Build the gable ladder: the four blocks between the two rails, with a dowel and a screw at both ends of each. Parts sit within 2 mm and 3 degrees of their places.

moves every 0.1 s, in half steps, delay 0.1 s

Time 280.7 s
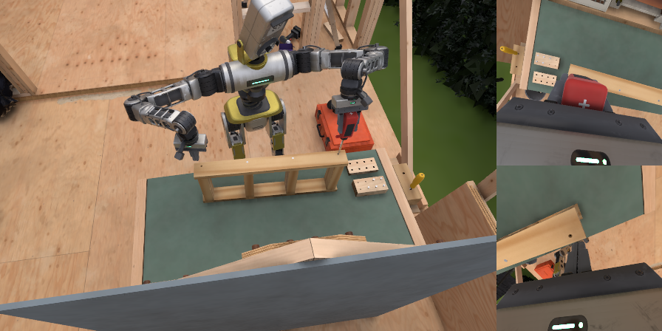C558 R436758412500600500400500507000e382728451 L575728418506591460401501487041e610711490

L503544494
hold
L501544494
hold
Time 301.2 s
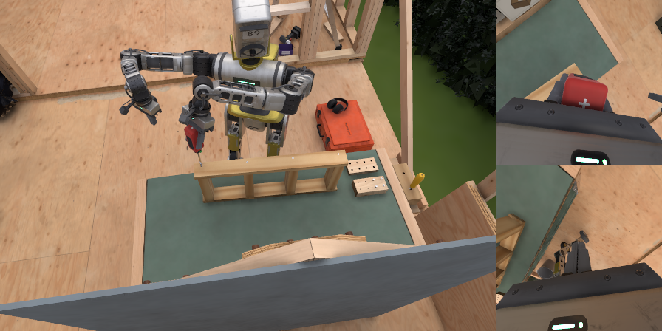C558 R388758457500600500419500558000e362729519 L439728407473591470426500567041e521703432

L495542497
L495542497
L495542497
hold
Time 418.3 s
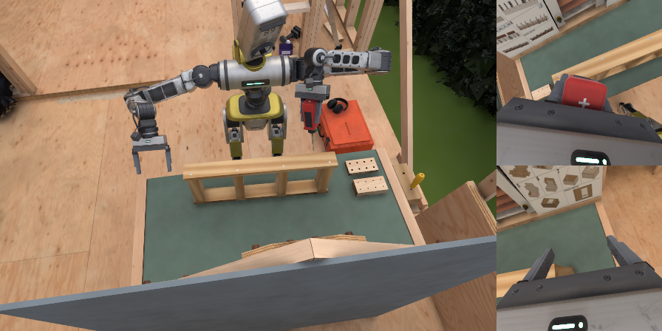C558 R402747390505569428400500493100e368749481 L545726429496578437414530542041e611710484

L605500542487488494500e544566587
L604502538489488493500
L606506536489488495500
L607514531492486497500
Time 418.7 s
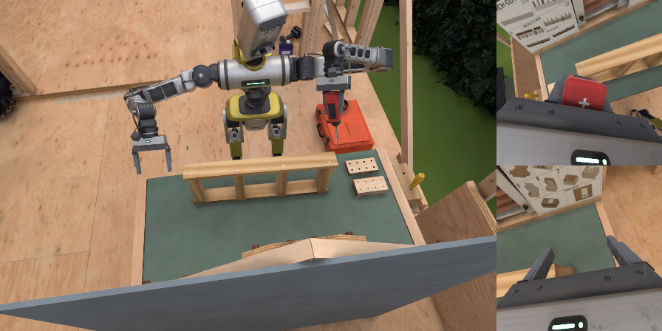C558 R402747390505569428400500493100e368749481 L568727437504571430413537532041e621724502

L607524525494486499500
L603534518498486502500
L601542512501486504500e490570570
L596552507503484508500e486562559
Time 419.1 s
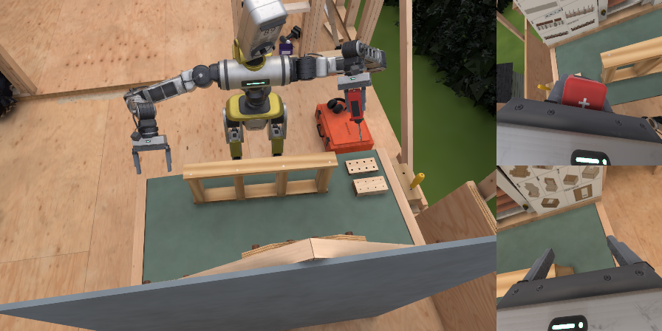C558 R402747390505569428400500493100e368749481 L590732443511568427410538522041e623742521

L593560499505484509500
L588566494510484511500
L583568490512486510500
L581570489512486512500
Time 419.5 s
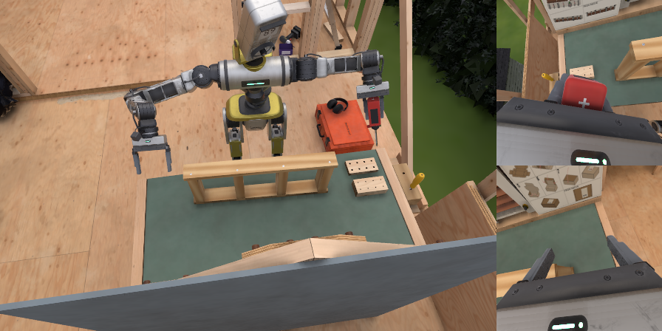C558 R402747390505569428400500493100e368749481 L610744443515572432406532513041e620752532

L581572487512484512500e495508511
L581572487512484512500e498506502
L581570485512486512500
L581570485512486512500
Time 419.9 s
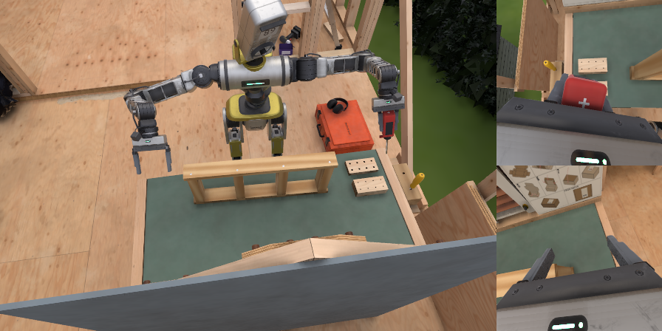C558 R402747390505569428400500493100e368749481 L628760440515579440403522505041e618754535

L579570485512484512500
L579570487510484513500
L579568485510484513500
L581568485512484512500
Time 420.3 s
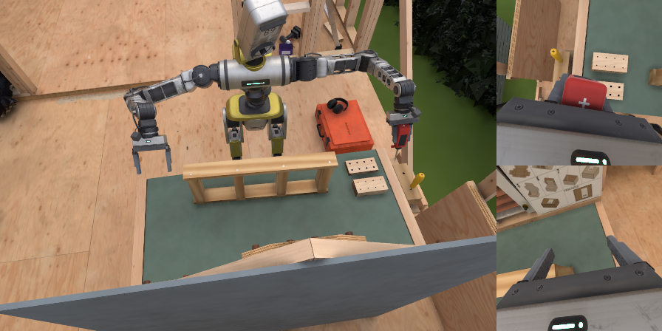C558 R402747390505569428400500493100e368749481 L645776437513585449401512496041e620750532

L578568483512486512500
L572564484510486513500
L565554487510488511500
L547536489507492507500
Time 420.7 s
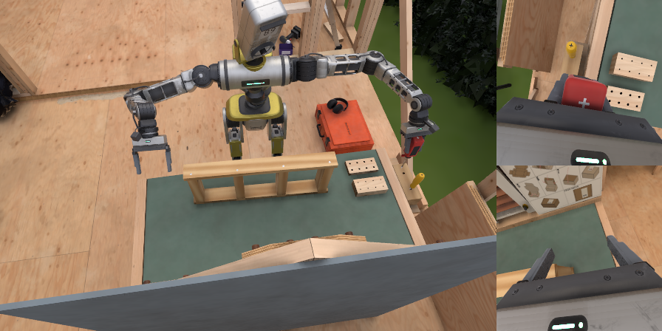C558 R402747390505569428400500493100e368749481 L662791435509590458401503486041e623744522

L529520490505494503500
L511508492
L501500496
hold
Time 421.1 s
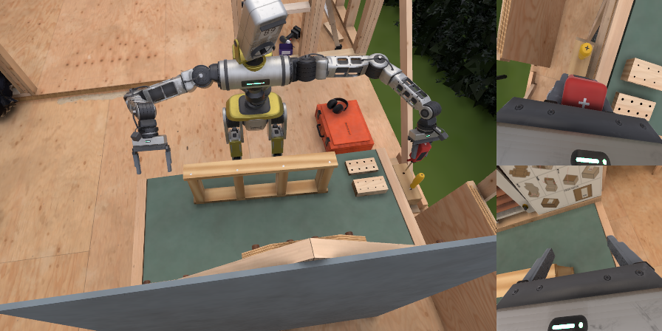C558 R402747390505569428400500493100e368749481 L670797433508592462402501482041e623741513

hold
hold
hold
L498496498
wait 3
L498508502
L498518502
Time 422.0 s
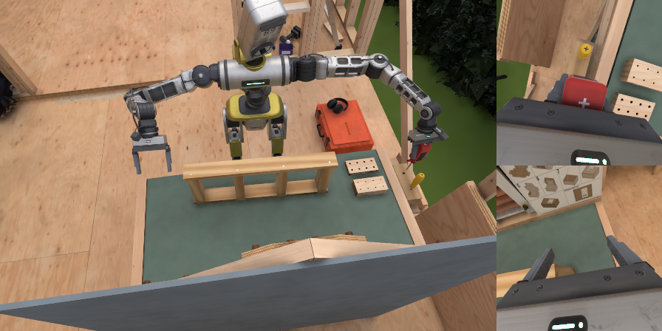C558 R402747390505569428400500493100e368749481 L669797433508592461402501482041e623741513

L501526504
L500526502
L500526502
L498526500
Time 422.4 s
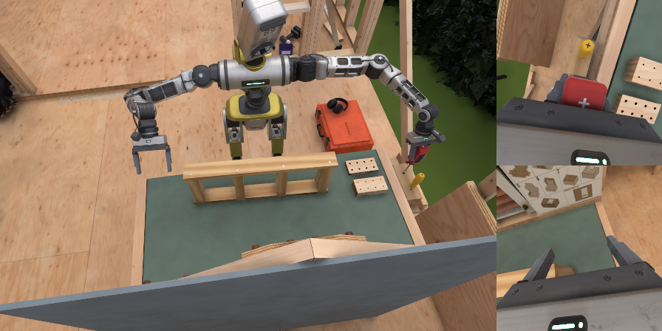C558 R402747390505569428400500493100e368749481 L669802434508592462402501482041e623741513

L500536500
L500546500
L500548500
L498546500
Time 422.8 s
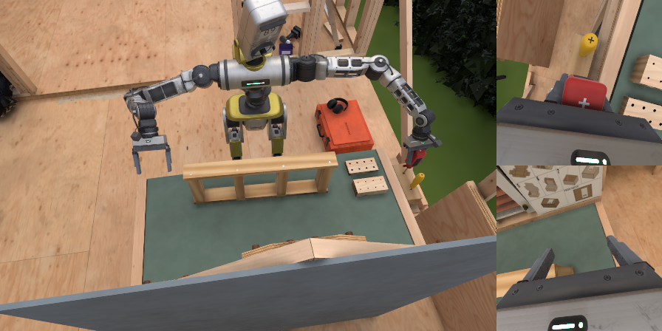C558 R402747390505569428400500493100e368749481 L669810433508592461402501482041e623741511

L500534502
L500520502
L498508500
L498502500500500500500
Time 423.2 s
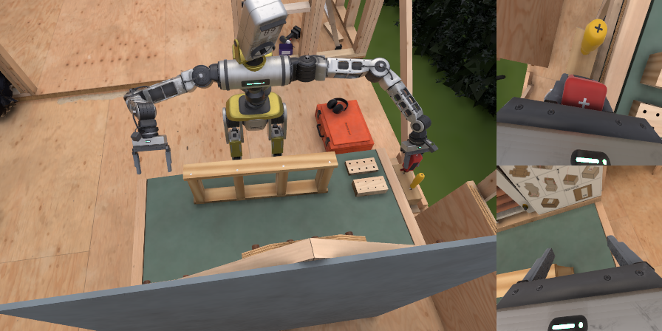C558 R402747390505569428400500493100e368749481 L669818433508592461402500482041e623741508

hold
hold
L500502498502500502500
L499502496504500501500
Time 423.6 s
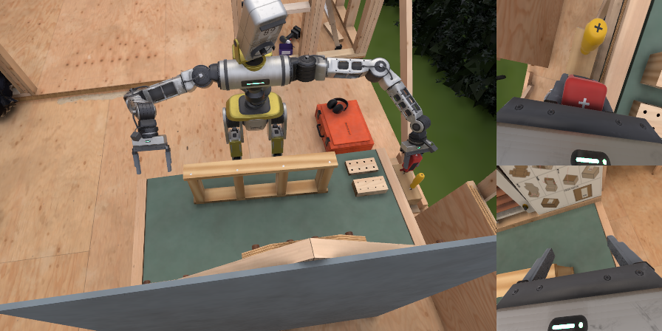C558 R402747391505569428400500493100e368749481 L669818433508592461402501481041e623741508

L501502494504500501500
L501502494505500503500
hold
L499504496502500502524
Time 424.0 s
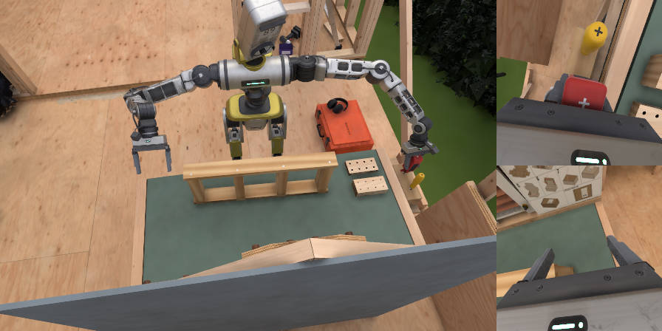C558 R402747391505569428400500493100e368749481 L669818432507593464402500482041e623741504

hold
hold
hold
L500502498500500500500
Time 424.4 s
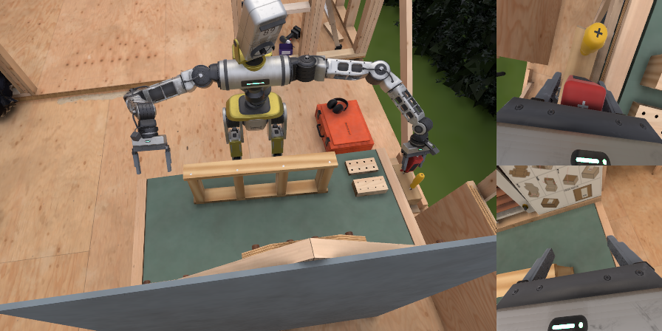C558 R402747391505569428400500493100e368749481 L669818432507593465402500481065e623741503

hold
hold
hold
L500502498
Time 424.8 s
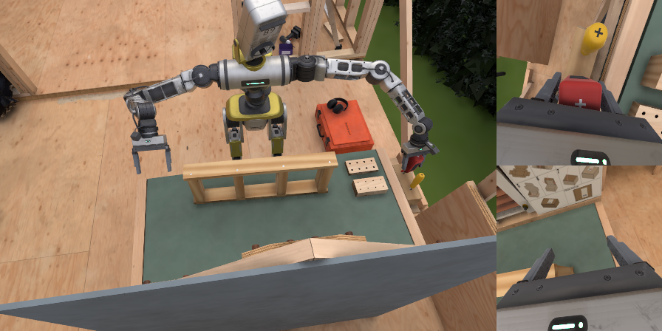C558 R402747391505569428400500493100e368749481 L669818432507593465402500481065e623741504

L500492498
L500478498
L500452500
L500426502
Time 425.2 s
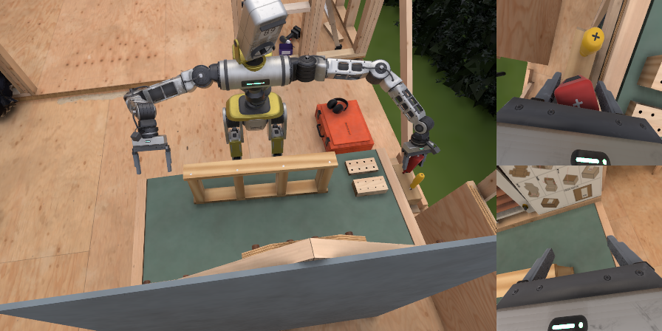C558 R402747390505569428400500493100e368749481 L669815432507593465402500482065e623741504

L500408500
L500402500
L500406500
L500418500
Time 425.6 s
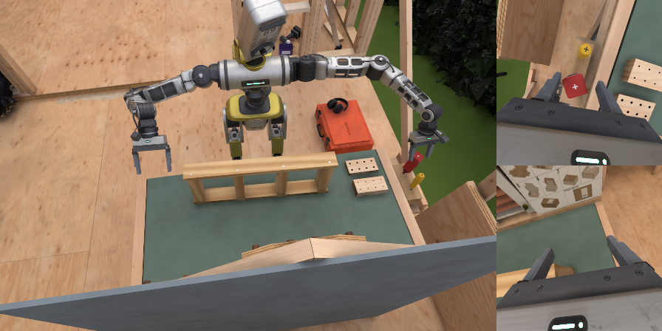C558 R402747390505569428400500493100e368749481 L669796432507593465402500481065e623740510

L500440500
L500464500
L500484500
hold
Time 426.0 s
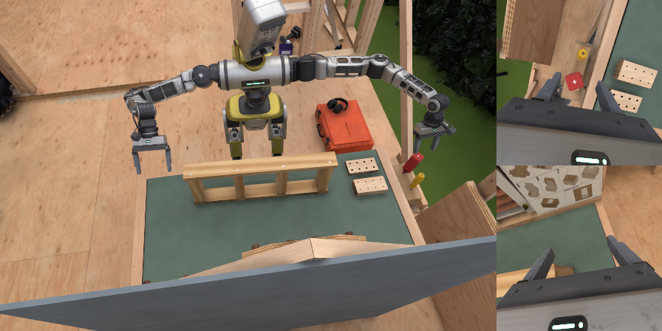C558 R402747390505569428400500493100e368749481 L669784432507593465402500481065e623739510

L500500498
hold
hold
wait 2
L500502500
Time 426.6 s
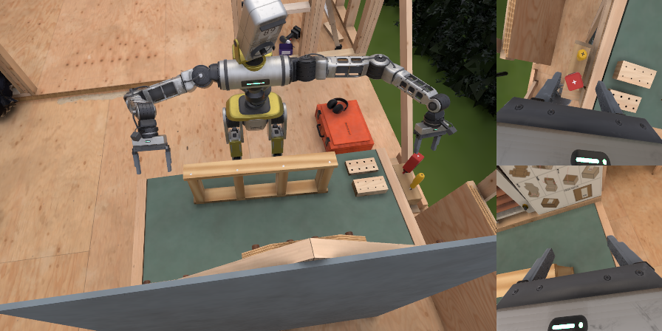C558 R402747391505569428400500493100e368749481 L669784432507593465402500481065e623738510

hold
hold
hold
hold
